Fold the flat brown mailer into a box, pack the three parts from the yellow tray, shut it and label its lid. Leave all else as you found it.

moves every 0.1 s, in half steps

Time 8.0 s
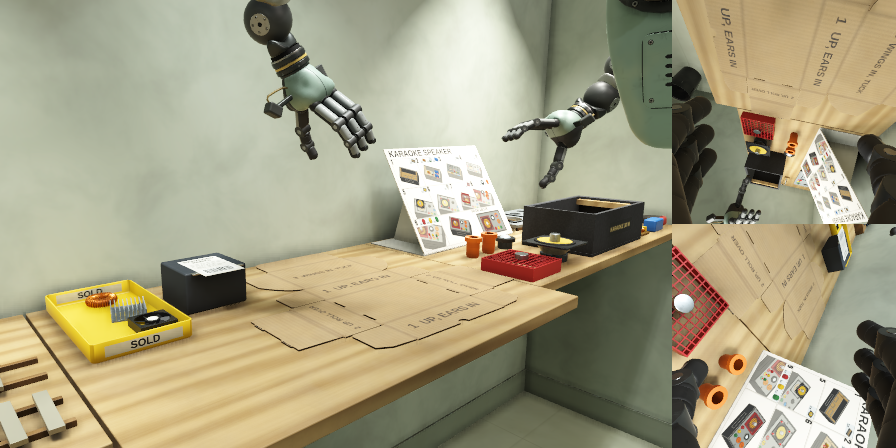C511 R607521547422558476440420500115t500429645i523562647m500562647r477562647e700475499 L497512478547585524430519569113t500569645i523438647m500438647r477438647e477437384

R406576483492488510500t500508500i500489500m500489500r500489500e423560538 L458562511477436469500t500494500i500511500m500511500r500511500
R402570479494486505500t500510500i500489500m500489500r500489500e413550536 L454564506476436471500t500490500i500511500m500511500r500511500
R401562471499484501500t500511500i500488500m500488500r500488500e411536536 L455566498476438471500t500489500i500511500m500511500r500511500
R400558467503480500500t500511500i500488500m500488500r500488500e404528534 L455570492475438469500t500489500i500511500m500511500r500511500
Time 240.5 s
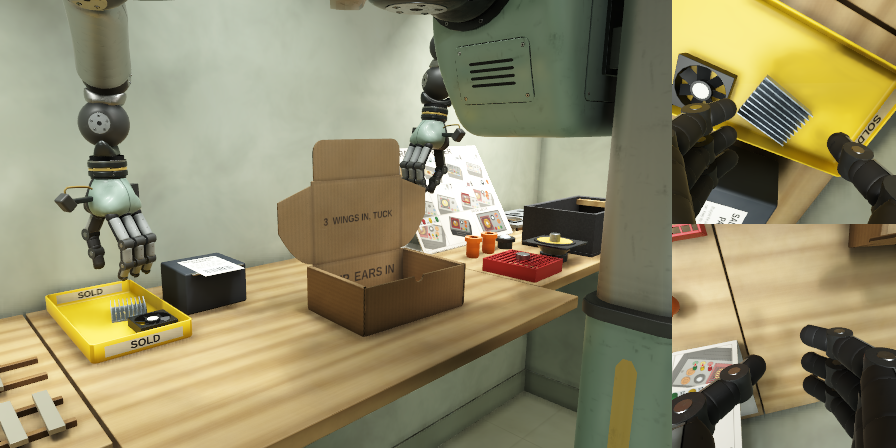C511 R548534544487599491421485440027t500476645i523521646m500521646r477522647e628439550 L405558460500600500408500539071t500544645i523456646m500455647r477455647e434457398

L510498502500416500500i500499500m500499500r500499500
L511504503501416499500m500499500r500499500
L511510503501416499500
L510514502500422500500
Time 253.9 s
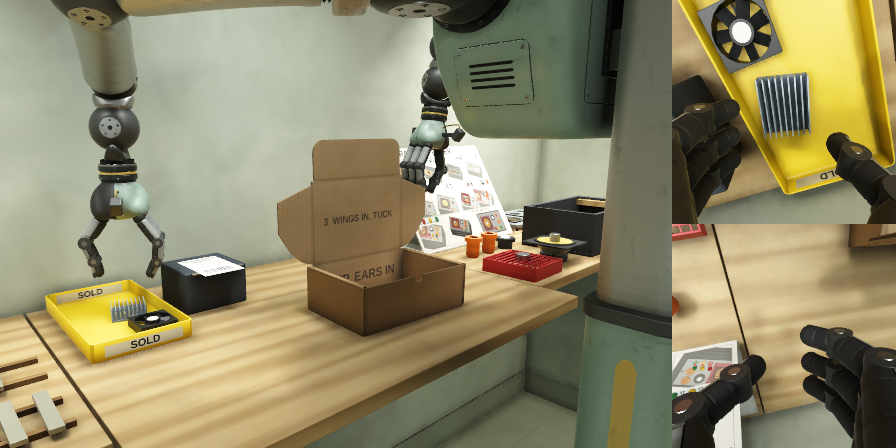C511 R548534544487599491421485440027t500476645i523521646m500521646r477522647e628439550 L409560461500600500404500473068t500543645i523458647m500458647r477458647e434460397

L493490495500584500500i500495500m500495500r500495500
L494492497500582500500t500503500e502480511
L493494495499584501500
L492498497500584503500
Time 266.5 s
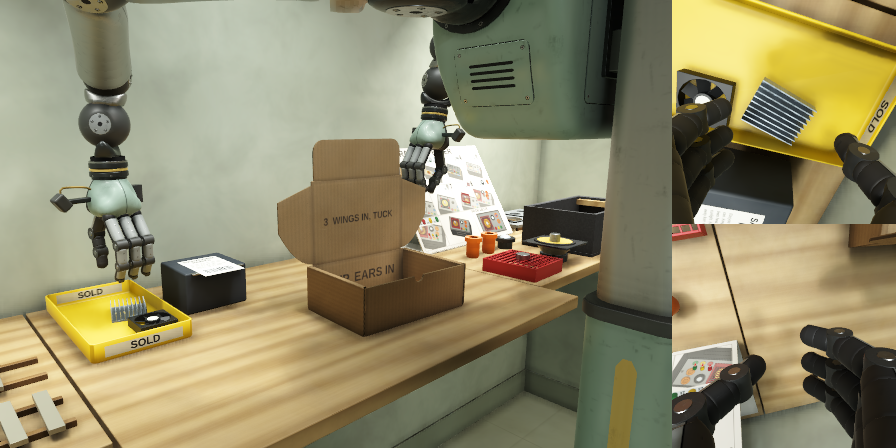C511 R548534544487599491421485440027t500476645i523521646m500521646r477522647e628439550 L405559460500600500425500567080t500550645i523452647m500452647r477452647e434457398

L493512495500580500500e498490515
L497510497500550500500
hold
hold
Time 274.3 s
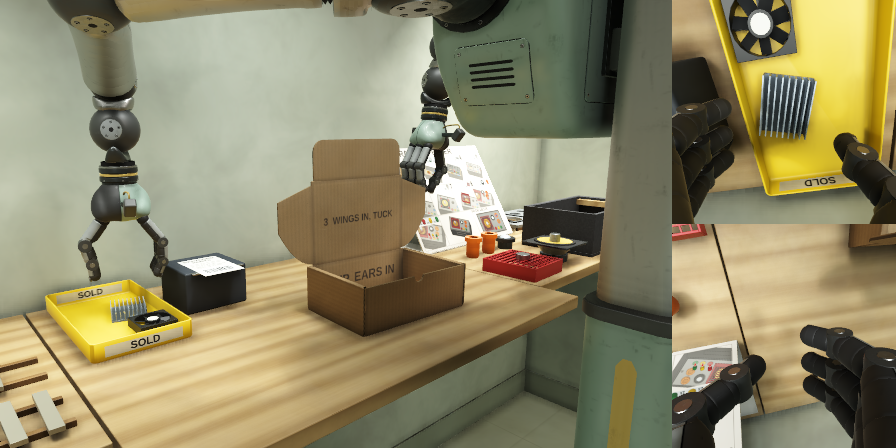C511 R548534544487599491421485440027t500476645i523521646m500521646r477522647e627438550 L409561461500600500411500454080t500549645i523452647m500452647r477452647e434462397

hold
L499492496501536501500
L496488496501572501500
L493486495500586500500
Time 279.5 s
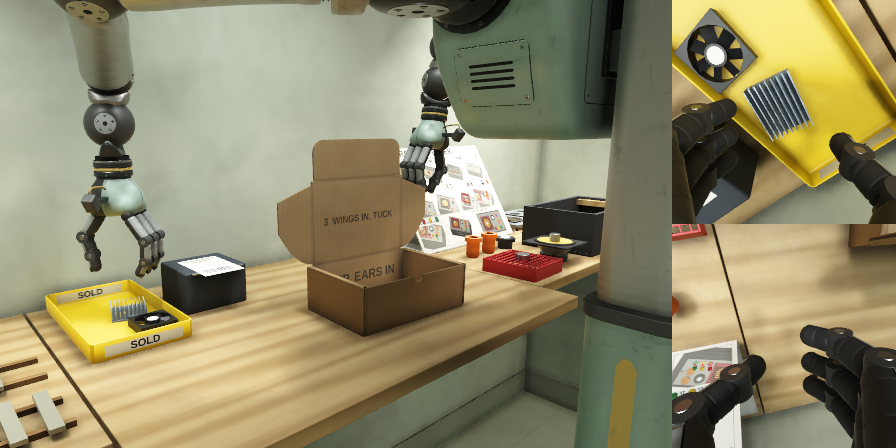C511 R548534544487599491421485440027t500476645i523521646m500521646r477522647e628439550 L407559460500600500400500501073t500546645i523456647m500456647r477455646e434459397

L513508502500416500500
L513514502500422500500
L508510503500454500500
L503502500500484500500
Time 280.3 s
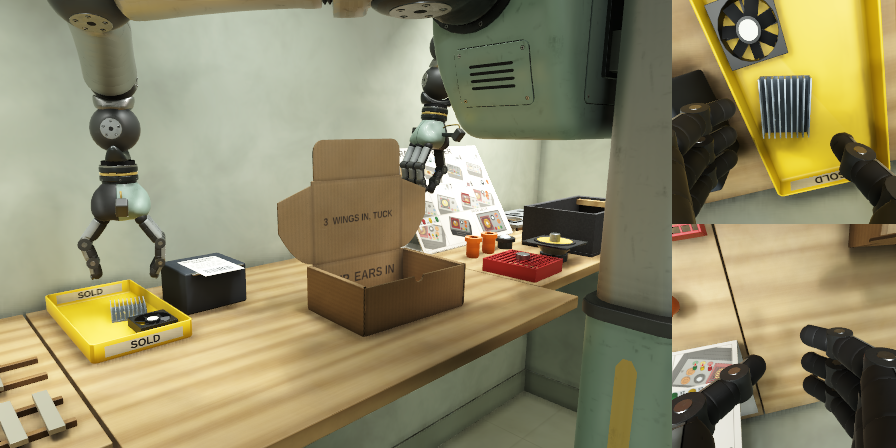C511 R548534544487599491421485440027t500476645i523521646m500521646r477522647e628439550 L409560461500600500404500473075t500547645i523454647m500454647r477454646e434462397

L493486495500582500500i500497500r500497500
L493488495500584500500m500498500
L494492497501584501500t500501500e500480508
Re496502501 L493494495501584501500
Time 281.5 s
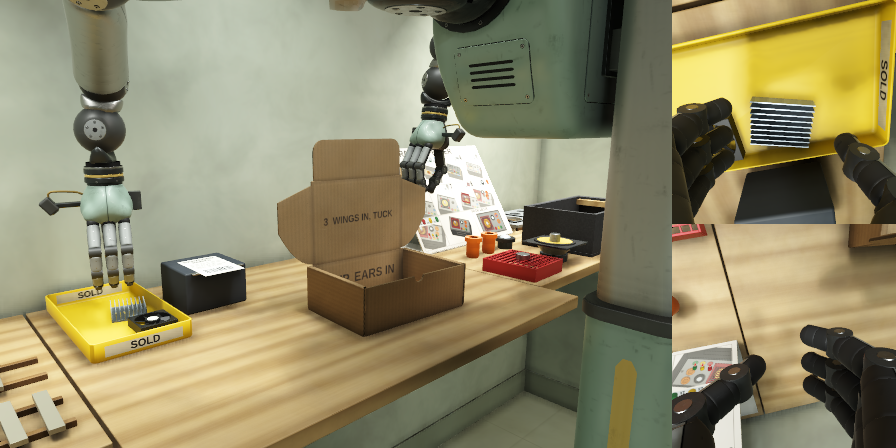C511 R548534544487599491421485440027t500476645i523521646m500521646r477522647e628439550 L404561459500600500457500590080t500550645i523452647m500452647r477452646e434456398

hold
L506492500500464500500t500498500i500502500m500502500r500502500
L508486500500430500500t500495500i500505500m500505500r500505500
L511486501500416500500
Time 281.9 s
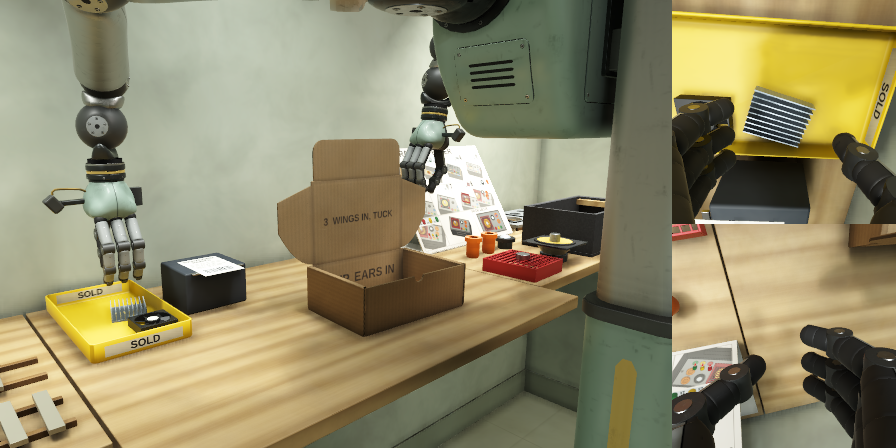C511 R548534544487599491421485440027t500476645i523521646m500521646r477522647e628439550 L405559459500600500429500571075t500547645i523455647m500455647r477455646e434457398

L510490502500416500500i500505500m500505500r500505500
L510492502500416500500i500504500m500504500r500504500
L510496502500416500500t500498500e500508506
L511500503500416500500t500497500e501508507
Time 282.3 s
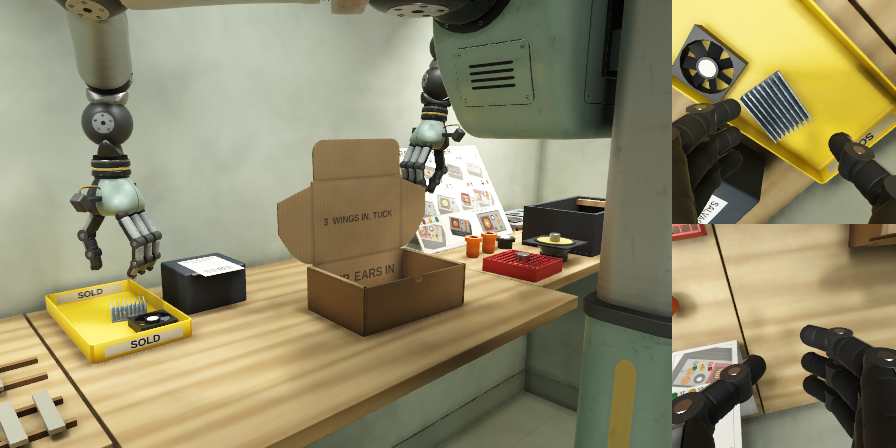C511 R548534544487599491421485440027t500476645i523521646m500521646r477522647e628439550 L406558460500600500401500516069t500545645i523459647m500459647r477459646e434459397

L514504503501414499500i500502500m500502500r500502500e500512506
L514508503501414499500t500491500i500505500m500505500r500505500
L513512502500420500500t500499500i500501500m500501500r500501500
L508510500500450500500i500499500m500499500r500499500
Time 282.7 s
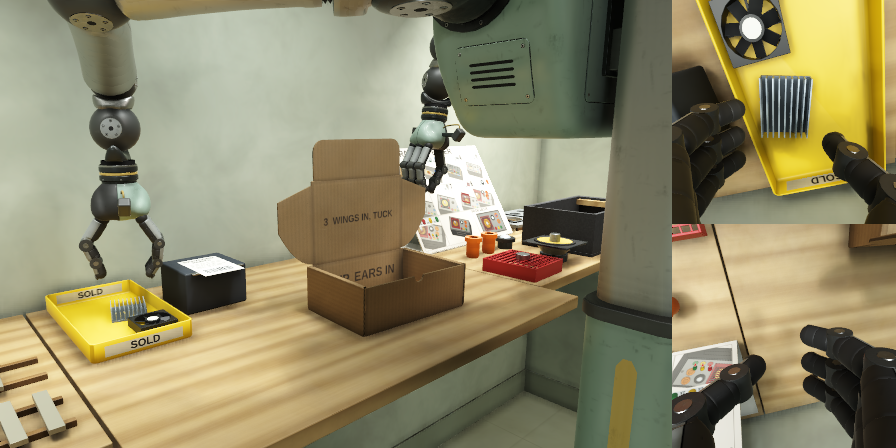C511 R548534544487599491421485440027t500476645i523521646m500521646r477522647e628439550 L409561461500600500409500458061t500540645i523462647m500461647r477462647e434462397

Lt500502500
hold
L501498499
L501498499500506500500t500502500i500498500m500499500r500498500
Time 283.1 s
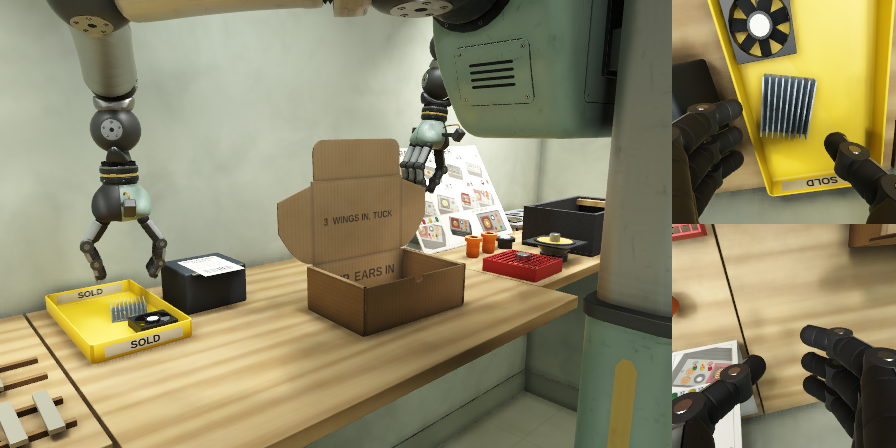C511 R548534544487599491421485440027t500476645i523521646m500521646r477522647e628439550 L409561461500600500410500456064t500542645i523460647m500460647r477460646e434462397

L499492499500534500500t500505500i500495500m500495500r500495500
L494486497500566500500t500508500i500492500m500492500r500492500
L493486495500582500500
L496488496501586501500
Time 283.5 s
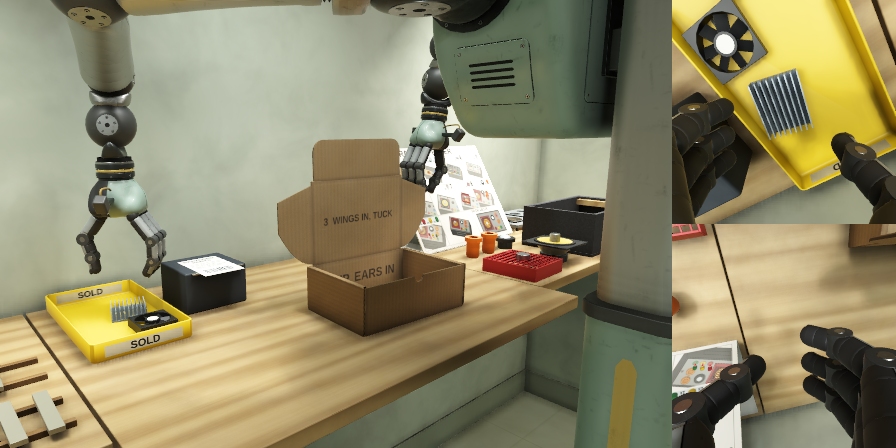C511 R548534544487599491421485440027t500476645i523521646m500521646r477522647e628439550 L408559461500600500400500494076t500547645i523453647m500453647r477453647e434460397

L496492496500586503500
L493494495499586501500e499482514
L493498495499586501500e499482514
L490502495500586500500e501490513
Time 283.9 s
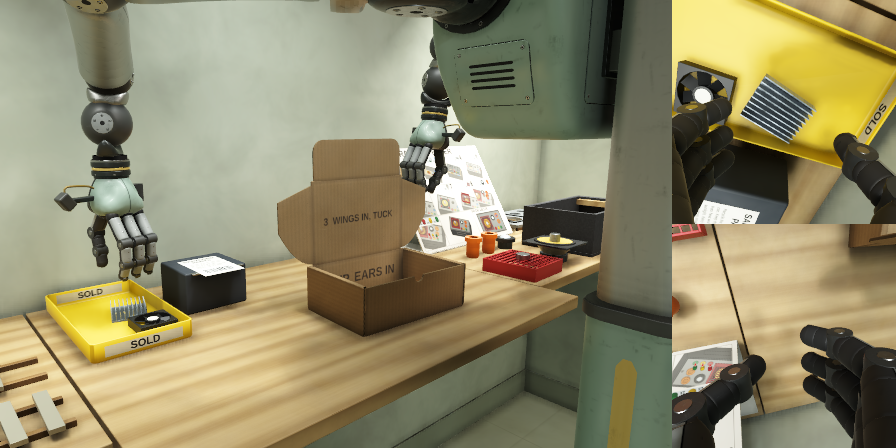C511 R548534544487599491421484440027t500476645i523521646m500521646r477522647e628439550 L406559460500600500422500562080t500549645i523452647m500452647r477452646e434457397

L492510494500584500500e502492514
L492514494500578500500e499498514
L496508496500550500500e499500511
L499502496500518500500
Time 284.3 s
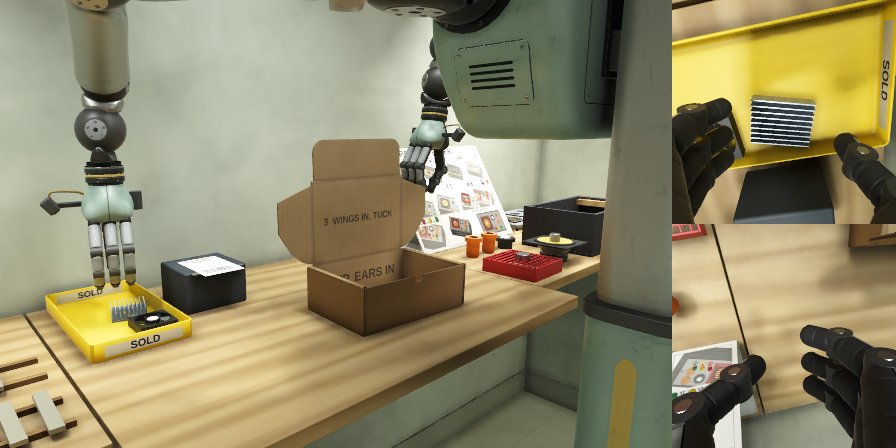C511 R548534544487599491421485440027t500476645i523521646m500521646r477522647e628439550 L404561459501600500457500590080t500549645i523452647m500452647r477452646e434456399

hold
L501498499
L503498500501494501500t500497500i500502500m500502500r500502500
L506492500500464500500i500501500m500501500r500501500
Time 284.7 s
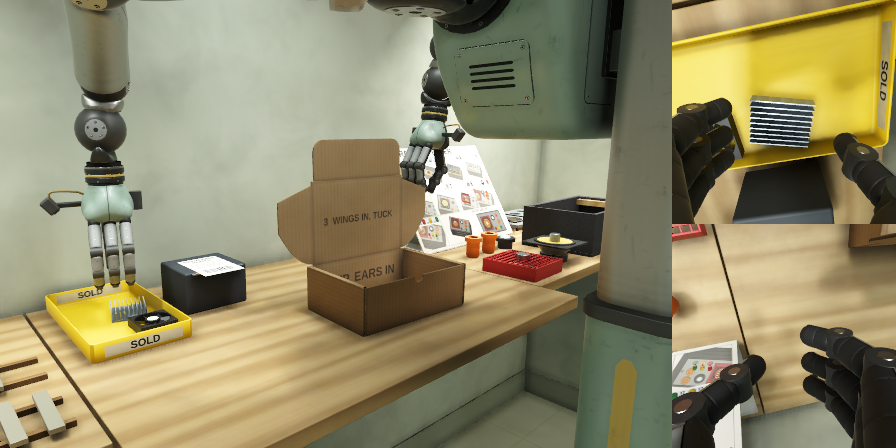C511 R548534544487599491421485440027t500476645i523521646m500521646r477522647e628439550 L404561459500600500453500588078t500548645i523453647m500453647r477453646e434456399

L508486500500432500500t500490500i500504500m500504500r500505500
L510486502500418500500t500499500i500502500m500502500r500502500
L510490502500416500500t500495500i500504500m500504500r500504500
L510492502500414500500t500503500i500501500m500501500r500500501
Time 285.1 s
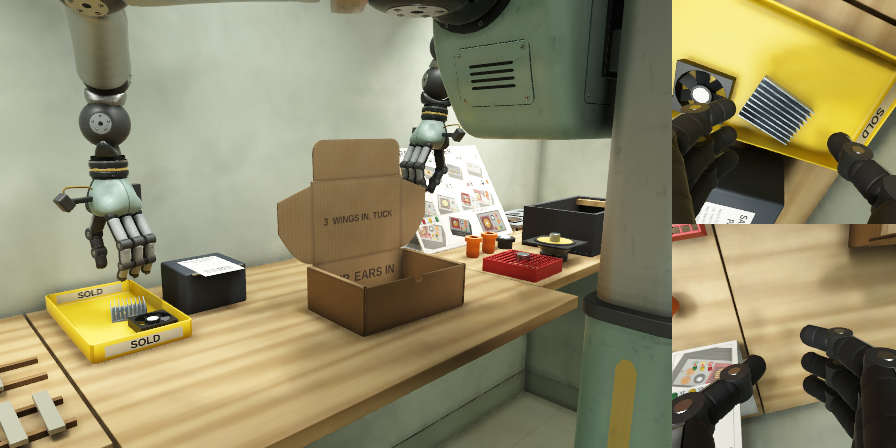C511 R548534544487599491421485440027t500476645i523521646m500521646r477522647e628439550 L406558460500600500411500546071t500544645i523456647m500456647r477456647e434458397

L511496501500414500500r500499500
L513500502501414499500i500499500m500499500r500499500e500510503
L513504502501414499500e500510506
L511510503500416500500
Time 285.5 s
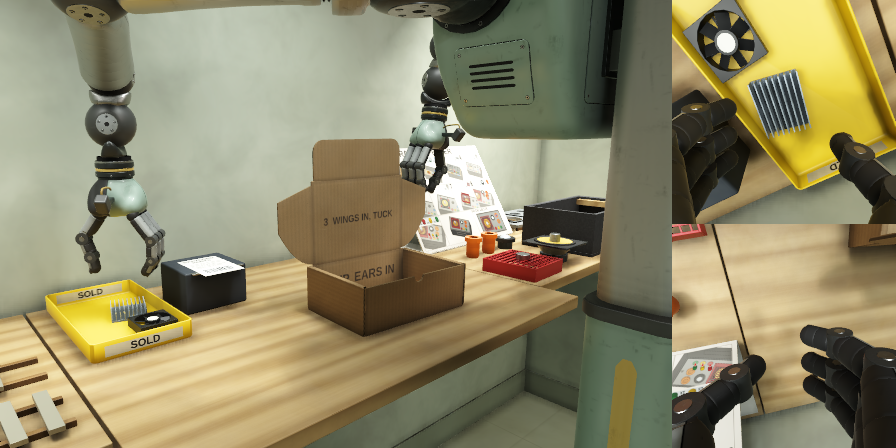C511 R548534544487599491421485440027t500476645i523521646m500521646r477522647e628439550 L408559461500600500400500491073t500546645i523455647m500455647r477455647e434460396

L511514503500422500500
L510510502500450500500
L504502499500482500500
hold
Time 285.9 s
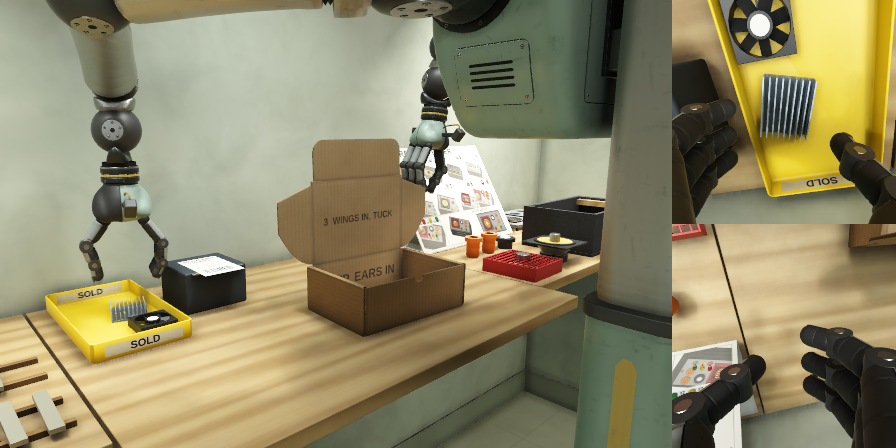C511 R548534544487599491421485440027t500476645i523521646m500521646r477522647e628439550 L409561461500600500411500455074t500546645i523455647m500455647r477455647e434463397

hold
L497490497500536500500t500502500i500498500m500498500r500498500
L494486497500570500500t500504500i500496500m500496500r500497500
L493486495500582500500r500497500
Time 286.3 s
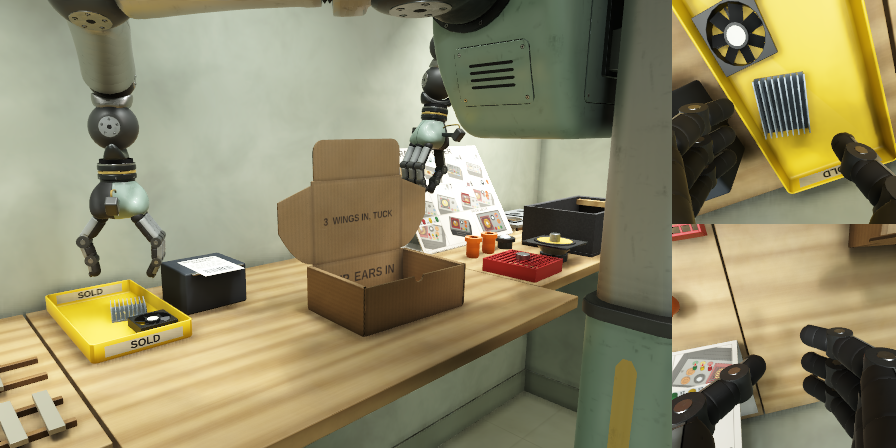C511 R548534544487599491421485440027t500476645i523521646m500521646r477522647e628439550 L408560461500600500401500487078t500548645i523453647m500453647r477453647e434461397

L496488496500584500500m500498500
L495492494500584500500e498482510
L493494495500586500500e499482511
L493498495500584503500e500488508
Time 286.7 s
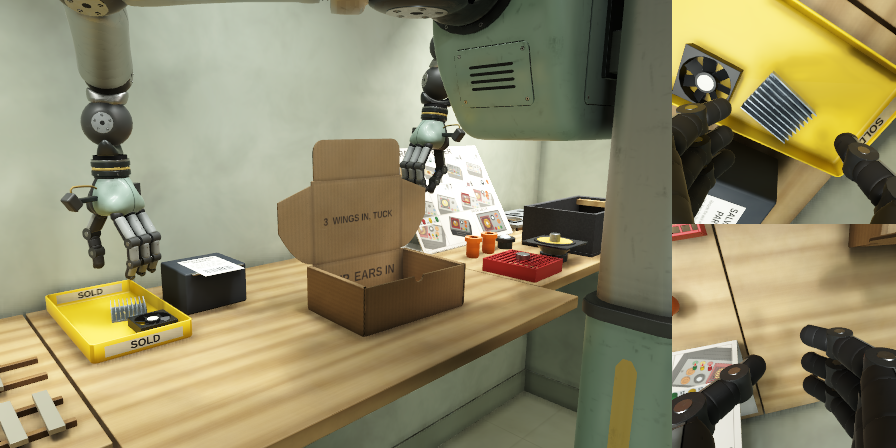C511 R548534544487599491421485440027t500476645i523521646m500521646r477522647e628439550 L406558460500600500412500548080t500550645i523452647m500452647r477452647e434458397

L493504495500584503500e501490510
L490510492500584500500
L490514492500580500500
L496508496500552500500
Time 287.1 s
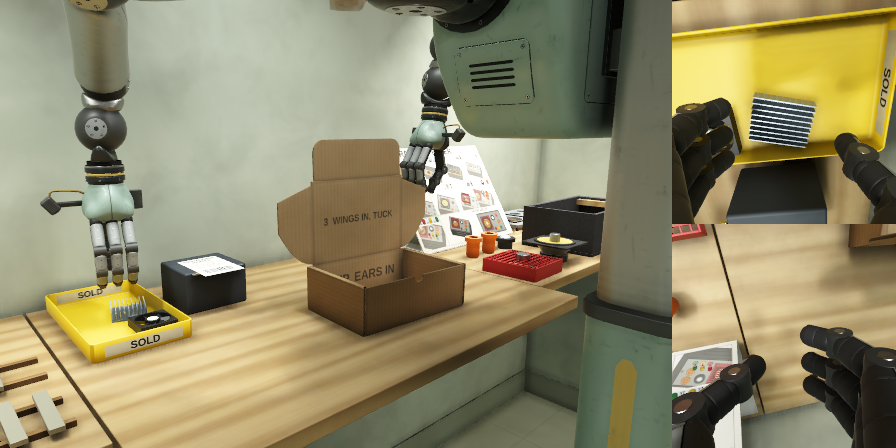C511 R548534544487599491421485440027t500476645i523521646m500521646r477522647e628439550 L404561459500600500453500589080t500550645i523452647m500452647r477452647e434456398

hold
L501498499
hold
L501498499500494500500t500497500i500502500m500502500r500501500
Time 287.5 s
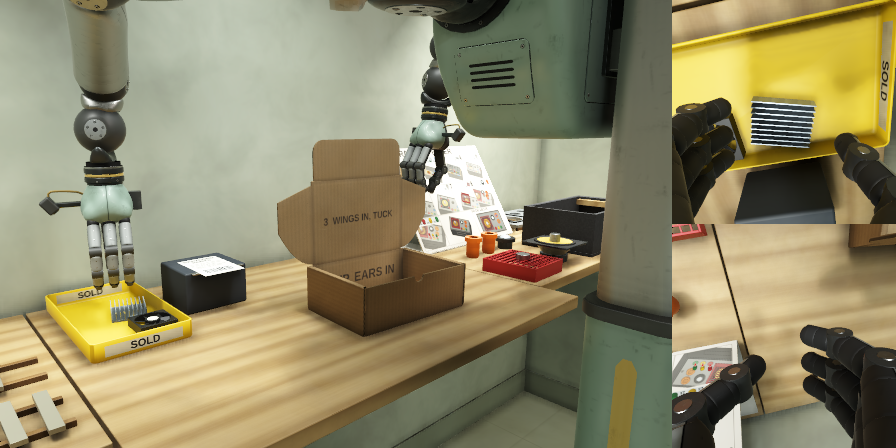C511 R548534544487599491421485440027t500476645i523521646m500521646r477522647e628439550 L404561459500600500456500590080t500550645i523452647m500452647r477452647e434456398

L506492500500464500500t500494500i500505500m500505500r500505500
L510488502500434500500
L510486502500418500500i500505500m500505500r500505500
L510488502500416500500i500504500m500504500r500504500
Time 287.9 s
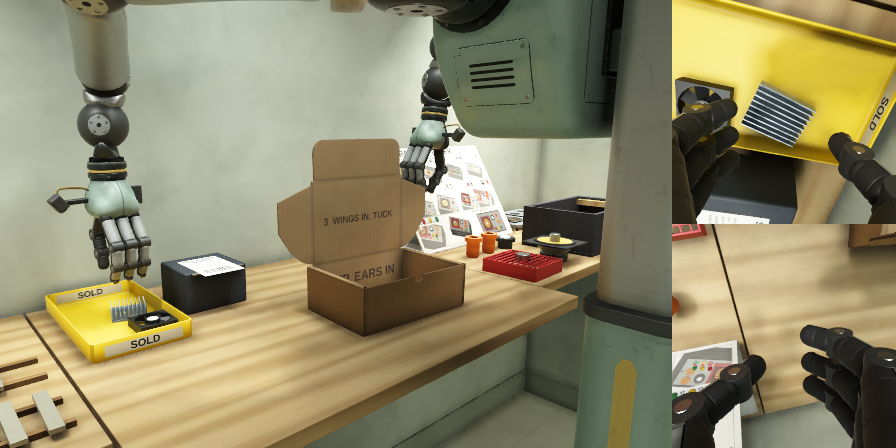C511 R548534544487599491421485440027t500476645i523521646m500521646r477522647e628439550 L405559459500600500424500565071t500545645i523456647m500456647r477457647e434457397

L510492502500416500500
L510496502500416500500t500498500i500502500
L511500503500414500500t500495500i500503500m500503500r500503500e501508507
L514504503501416499500t500499500i500501500m500501500r500501500
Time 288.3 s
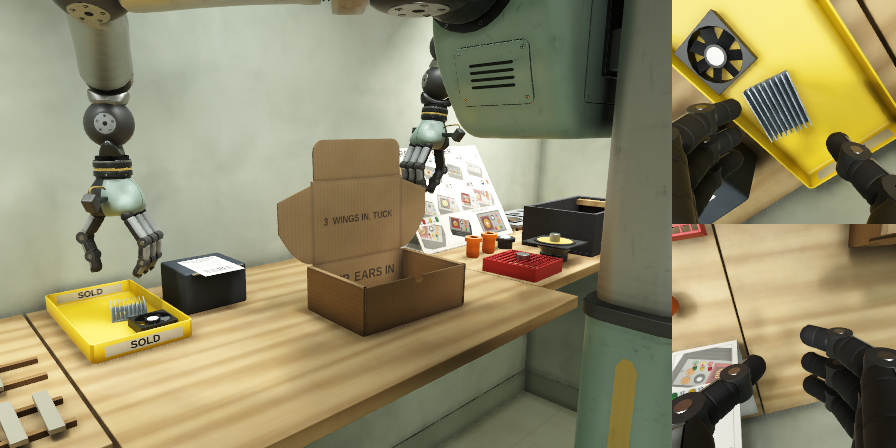C511 R548534544487599491421485440027t500476645i523521646m500521646r477522647e628439550 L407559460500600500400500499065t500542645i523460647m500460647r477460647e434460397

L514508506503416500500t500497500i500502500m500502500r500502500
L511512503500422500500t500500499i500499500m500499500r500499500
L508510500500450500500
Lt500501500m500499500r500499500
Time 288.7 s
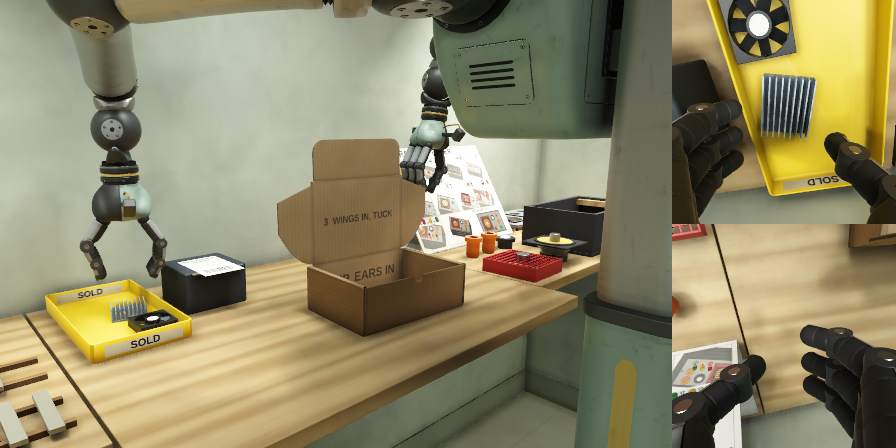C511 R548534544487599491421485440027t500476645i523521646m500521646r477522647e628439550 L409561461500600500411500455064t500542645i523459647m500460647r477460647e434463397

hold
hold
hold
L499492499500536500500t500502500i500498500m500498500r500498500
L494486497500570500500t500505500i500495500m500494500r500494500
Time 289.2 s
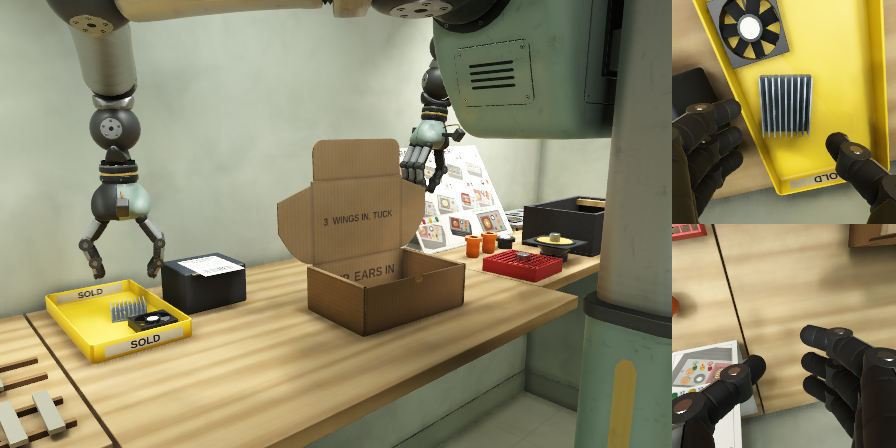C511 R548534544487599491421485440027t500476645i523521646m500521646r477522647e628439550 L409560461500600500404500472067t500543645i523458647m500459647r477459647e434462397

L493486495500582500500t500507500i500493500m500492500r500492500
L495490494499584501500i500494500e501478510
L493492495499586501500t500504500e499480514
L494494497500586500500
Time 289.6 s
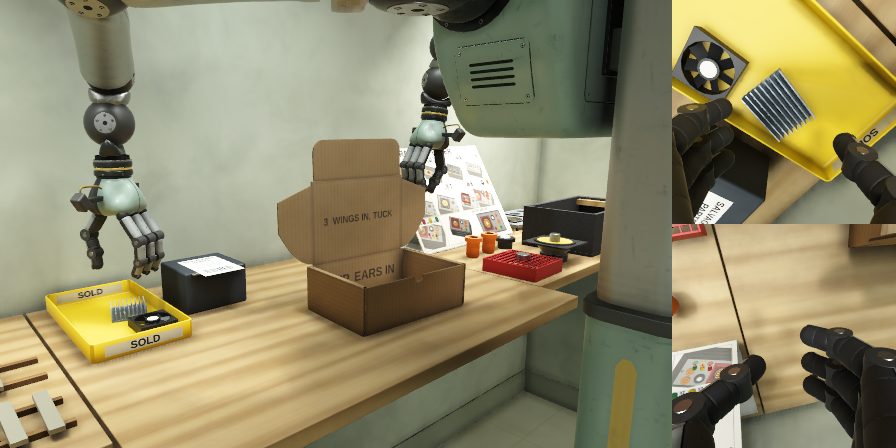C511 R548534544487599491421485440027t500476645i523521646m500521646r477522647e627438550 L407558460500600500404500527079t500549645i523452647m500452647r477452647e434458397

L493500495500584500500
L490502495500584500500
L489510494499584501500
L490512495501578501500
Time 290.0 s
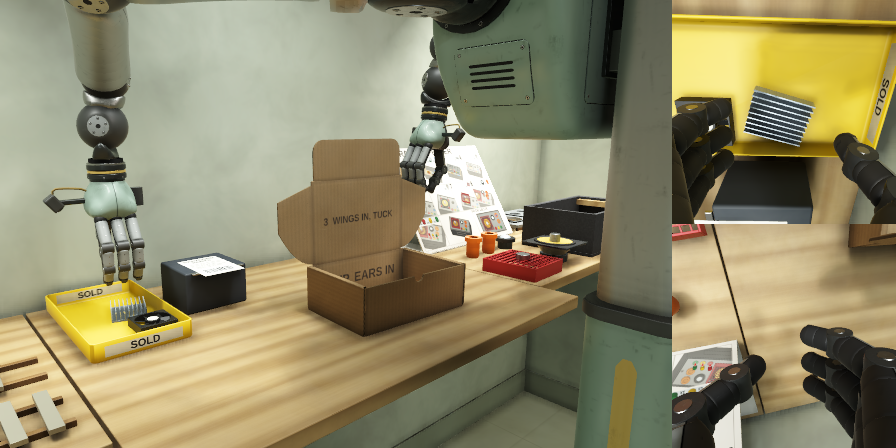C511 R548534544487599491421485440027t500476645i523521646m500521646r477522647e628439550 L404560459500600500444500583080t500549645i523452647m500452647r477452647e434457399

L496508496501550501500
hold
L503498497500502500500
L501498499
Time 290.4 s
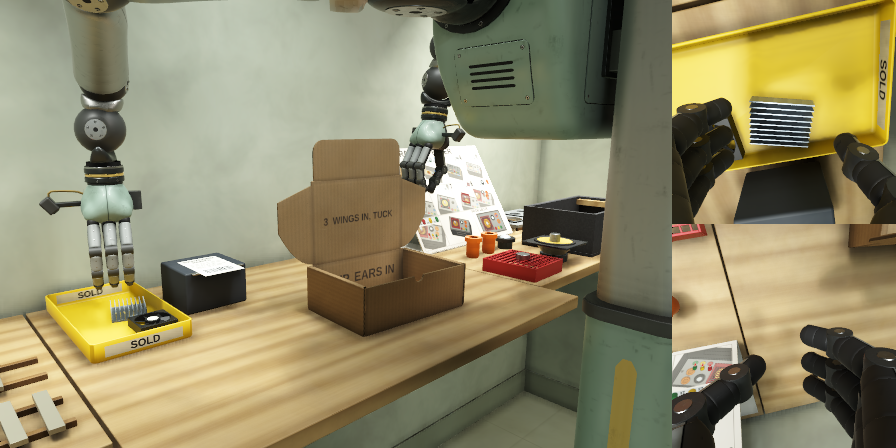C511 R548534544487599491421485440027t500476645i523521646m500521646r477522647e628439550 L404561459500600500457500590080t500549645i523452647m500452647r477452647e434457398

hold
L503498500500494500500t500497500i500502500m500502500r500501500
L506492500500464500500i500501500m500501500
L508488500500434500500t500490500i500504500m500504500r500504500
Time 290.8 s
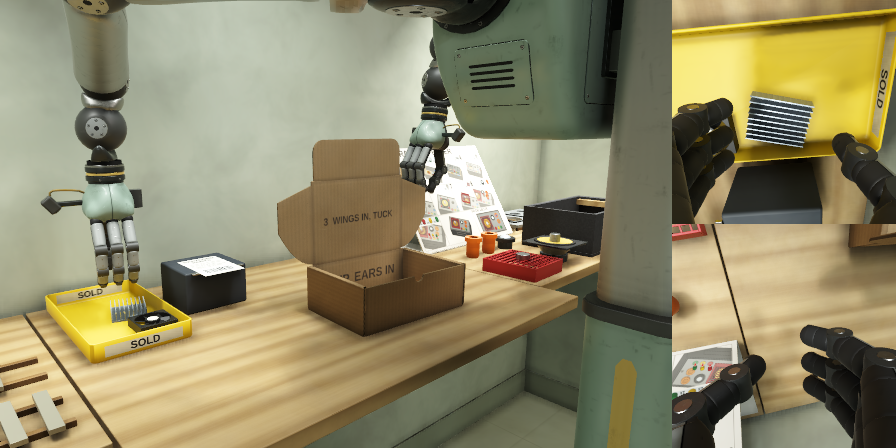C511 R548534544487599491421485440027t500476645i523521646m500521646r477522647e628439550 L404560460500600500441500581077t500547645i523453647m500453647r477452647e434457398

L510488499500418500500t500499500i500502500m500502500r500503500e499502501
L511488501500416500500t500496500i500503500m500503500r500503500
L510490502500416500500t500488499i500508500m500508500r500508500
L510496502500414500500t500502500i500501500m500501500r500501500
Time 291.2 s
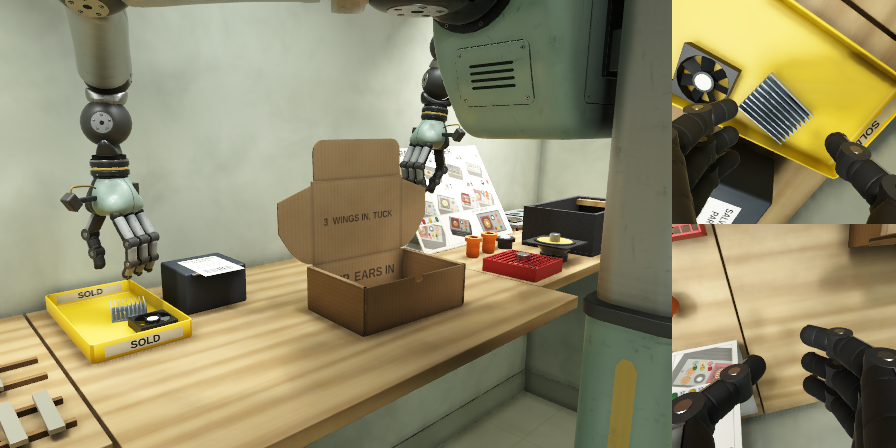C511 R548534544487599491421484440027t500476645i523521646m500521646r477522647e628439550 L406558460500600500405500531064t500540645i523458647m500458647r477458647e434458397

L513500502501412499500i500498500m500499500r500499500
L513504502501416499500i500496500
L513510502500416500500m500498500
L511512503500420500500e501502513
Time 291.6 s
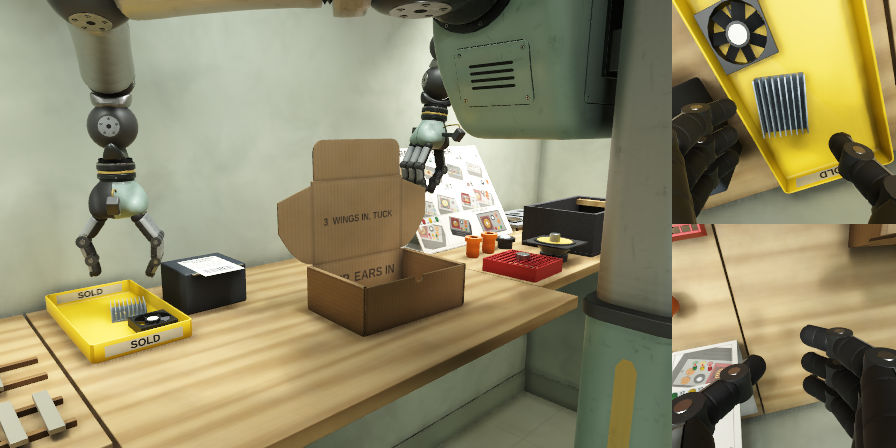C511 R548534544487599491421485440027t500476645i523521646m500521646r477522647e628439550 L408560461500600500405500468072t500546645i523455647m500456647r477456647e434462396

L510508502500450500500r500499500e501492513
hold
L503500497500498500500
hold
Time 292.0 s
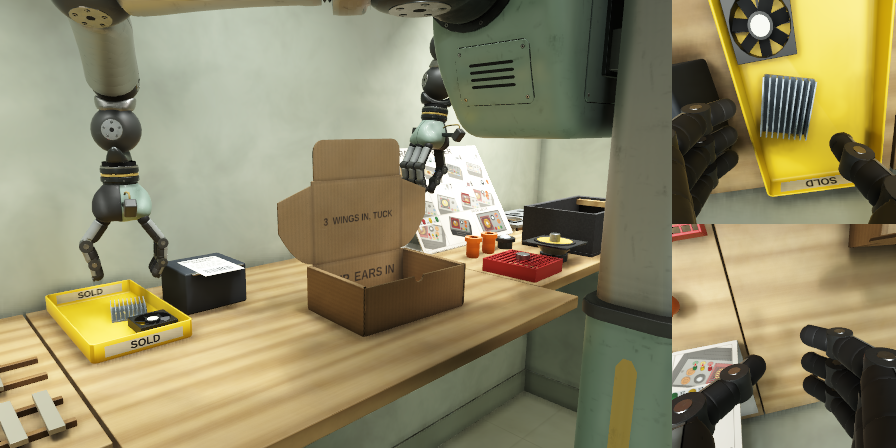C511 R548534544487599491421485440027t500476645i523521646m500521646r477522647e628439550 L409561461500600500411500455073t500546645i523455647m500456647r477455647e434461397

L501498499500506500500t500502500i500498500m500498500r500498500
L499492499500536500500t500504500i500496500m500496500r500496500
L494486497500568500500
L493484495501582501500i500498500
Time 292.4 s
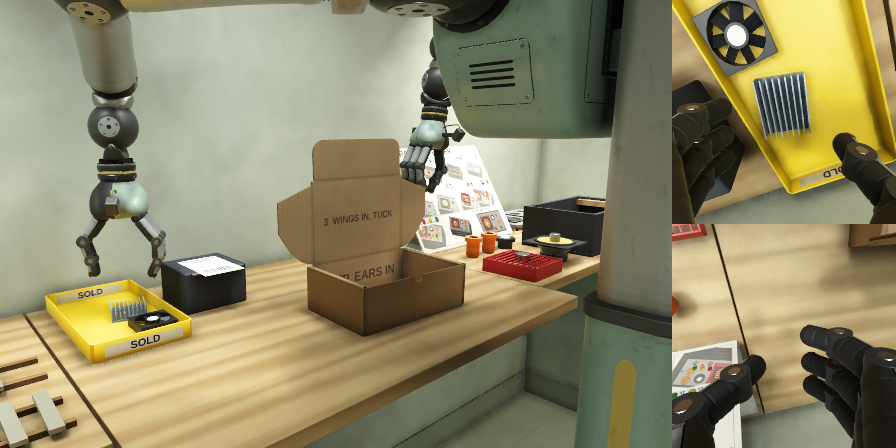C511 R548534544487599491421485440027t500476645i523521646m500521646r477522647e628439550 L408559461500600500401500487079t500549645i523452647m500452647r477452647e434459397

L496488496500586500500
L496492496500586500500
L493494495499586501500e501484513
L492500494499584501500e498482513
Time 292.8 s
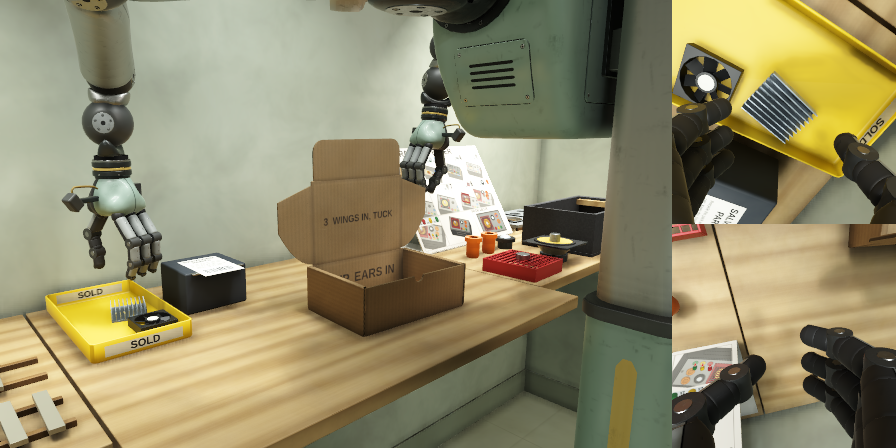C511 R548534544487599491421485440027t500476645i523521646m500521646r477522647e628439550 L406558460500600500412500548080t500550645i523452647m500452647r477452647e434456397

L490502495500586500500e501488513
L490510495500584500500e501490516
L490514495500580500500e499498514
L494506497501550501500e501496510
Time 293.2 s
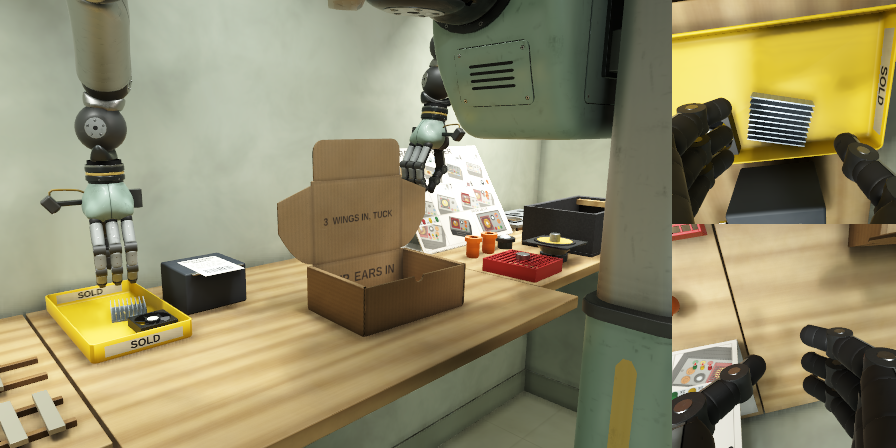C511 R548534544487599491421484440027t500476645i523521646m500521646r477522647e628439550 L404560459500600500450500587080t500550645i523452647m500452647r477452647e434454400

hold
hold
hold
L506492500500464500500t500497500i500501500m500502500r500501500
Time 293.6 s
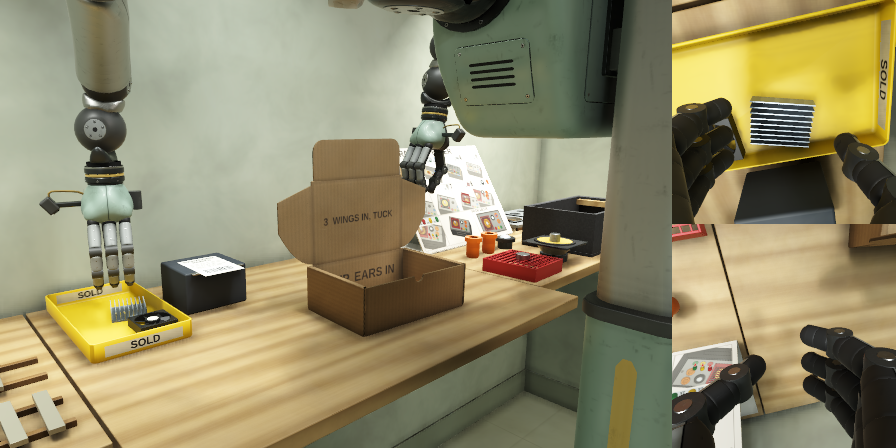C511 R548534544487599491421485440027t500476645i523521646m500521646r477522647e627439550 L404561459500600500454500589080t500550645i523452647m500452647r477452647e434453399

L507488502500430500500t500495500i500505500m500505500r500505500
L510486502500414500500
L510488502500414500500m500504500r500505500
L510492502500416500500t500494500i500503500m500503500
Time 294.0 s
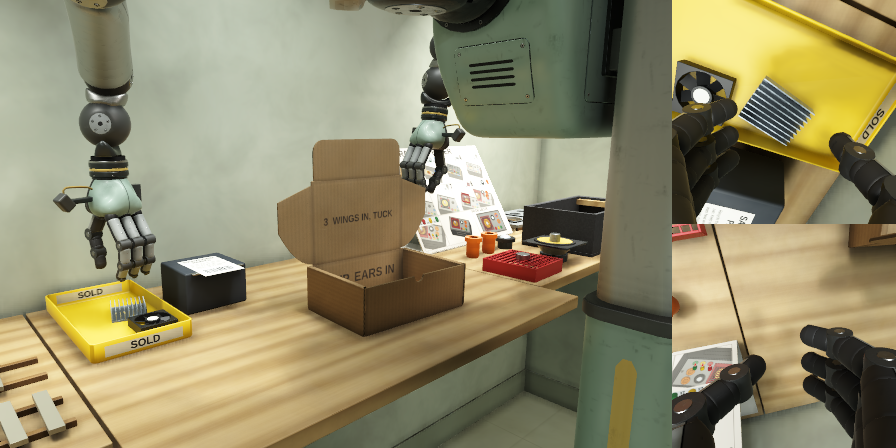C511 R548534544487599491421485440027t500476645i523521646m500521646r477522647e628439550 L405558460500600500411500546071t500545645i523456647m500457647r477457647e434456398

L508496503501414499500t500502500i500501500m500501500r500501500
L510500502501414499500t500499500i500501500
L510504502500416500500
L513510502500414500500e501514507
